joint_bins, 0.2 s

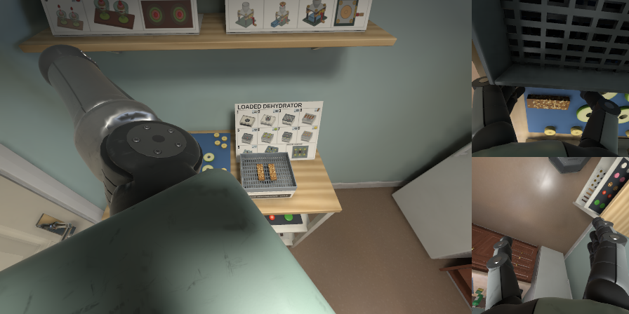R joints -36 139 49 109 -76 35 58, 491 -271 459, 0 0 -100, 0 100 0, 126, tips 0 -75 145, 23 74 147, 0 74 147, -23 74 147. L joints 66 105 -133 112 -25 -14 -36, 124 536 25, 0 0 -100, 51 86 0, 88, tips 0 54 145, 23 -52 146, 0 -52 146, -23 -52 147. Torso joints 925. Base. Head 58 52. Camera 94 66 784, 33 52 -79, 85 -53 0

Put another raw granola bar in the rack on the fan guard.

129 129 128 126 127 130 127 255 128 128 128 128 128 128 128 128 128 128 128 128 118 127 137 129 129 129 130 149 128 124 128 128 129 128 128 130 128 128 129 128 125 128 128 128 128 128
